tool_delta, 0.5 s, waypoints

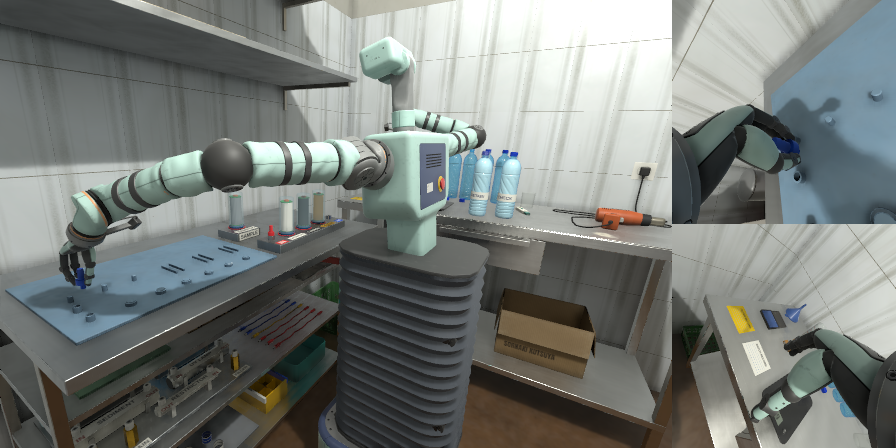R 282 79 1512, 0 100 1, 7 -1 100, 81, tips 13 -10 103, 18 89 104, 3 90 105. L -554 325 658, 0 100 0, 97 0 -25, 16, tips 12 -25 104, 20 -52 105, 6 -53 105. Base. Camera 393, 1 26 97, 100 -3 0

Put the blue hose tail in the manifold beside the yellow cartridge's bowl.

R496499500500501500500 L500503498500500500485t502484495i499508497m500507497 B438503364
